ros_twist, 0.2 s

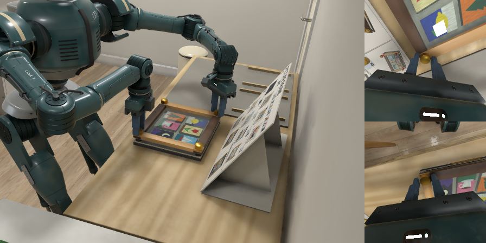R 358 -10 858, 0 -1 -100, -26 97 -1, 31. L 498 261 856, 0 0 -100, -91 43 0, 31. Base. Camera 994 -841 1504, -43 75 -51, 84 53 7

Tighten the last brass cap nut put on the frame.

right_twist: {linear: {x: 0.000, y: -0.002, z: -0.001}, angular: {x: -0.02, y: 0.04, z: 1.92}}
right_gripper: {position: 0.031}
left_twist: {linear: {x: 0.000, y: 0.001, z: 0.002}, angular: {x: -0.01, y: -0.02, z: 1.91}}
left_gripper: {position: 0.031}
cmd_vel: {linear: {x: 0.000, y: 0.000}, angular: {z: 0.00}}
